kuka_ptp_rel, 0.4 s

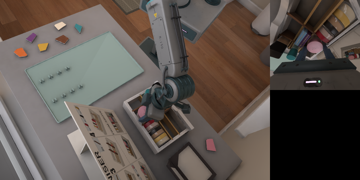R joints -1 62 47 79 -62 67 127, 628 237 65, 12 -22 -97, 89 45 1, 57. Torso joints 531. Camera 904 291 721, -44 -18 -88, -60 78 14

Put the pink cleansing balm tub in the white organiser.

PTP_REL {A1 0.65, A2 -2.04, A3 0.76, A4 0.87, A5 0.83, A6 0.39, A7 -1.77}
GRIP(67.9)
